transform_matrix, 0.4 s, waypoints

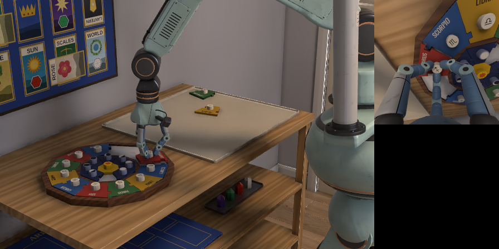R 438 304 48, 0 1 -100, 71 70 1, 16, tips 0 -15 146, 14 8 146, -15 9 146. Base. Camera -548 1357 707, 58 -72 -37, -78 -62 -1
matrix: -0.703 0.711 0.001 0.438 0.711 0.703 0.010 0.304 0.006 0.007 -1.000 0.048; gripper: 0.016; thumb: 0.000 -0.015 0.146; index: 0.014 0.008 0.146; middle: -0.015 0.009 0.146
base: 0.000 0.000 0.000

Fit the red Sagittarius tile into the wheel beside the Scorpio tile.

matrix: -0.699 0.715 0.000 0.436 0.715 0.699 0.012 0.302 0.009 0.008 -1.000 0.036; gripper: 0.001; thumb: 0.000 -0.003 0.140; index: -0.002 -0.001 0.137; middle: 0.000 0.000 0.137
